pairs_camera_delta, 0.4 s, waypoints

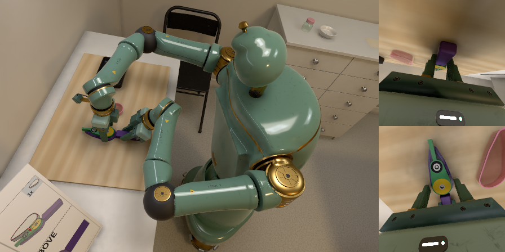R -293 17 883, -16 59 80, 6 -80 60, 60. L -231 28 894, -78 35 52, -5 80 -60, 27. Base. Camera 791, 16 -59 -79

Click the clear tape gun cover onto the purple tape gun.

R: position x=+4 y=-11 z=-15 grip=+8 | L: position x=+0 y=+0 z=+0 rotation rx=-0.1 ry=+0.0 rz=+0.0 grip=-27 | base forward=+0 left=+0 turn_left=+0.0
